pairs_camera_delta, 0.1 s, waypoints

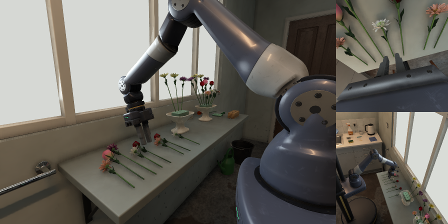R -85 111 626, 28 96 2, 60 -19 78, 20. Base. Camera 324, 0 -98 -21

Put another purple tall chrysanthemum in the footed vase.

position x=-23 y=+22 z=-40 rotation rx=-6.1 ry=+1.6 rz=-5.6 | base forward=+0 left=+0 turn_left=+0.0
